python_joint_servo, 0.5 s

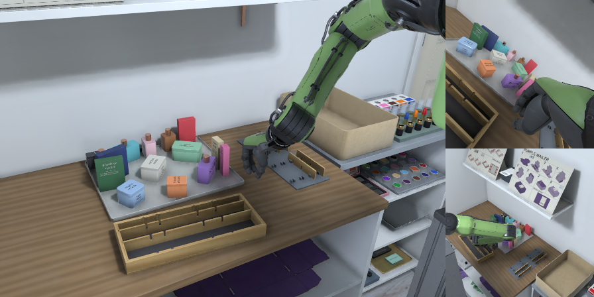R joints -53 60 123 -84 123, 181 -469 110, -5 -10 -99, 19 -98 8, 11, tips 15 34 124, 24 60 126, 6 60 125, -10 40 66. Torso joints 843. Base. Camera 605 319 662, -34 -81 -48, -93 38 2
arm.servo_j([-0.923, 1.040, 2.147, -1.457, 2.154])
arm.gripper.move(0.011)
arm.move_thumb(0.015, 0.034, 0.124)
arm.move_index(0.024, 0.060, 0.126)
arm.move_middle(0.006, 0.060, 0.125)
arm.move_ring(-0.010, 0.040, 0.066)
torso.move(0.843)
base.move(0.000, 0.000, 0.000)

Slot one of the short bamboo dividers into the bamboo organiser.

arm.servo_j([-1.033, 1.220, 1.899, -0.816, 1.917])
base.move(0.000, 0.000, -0.001)
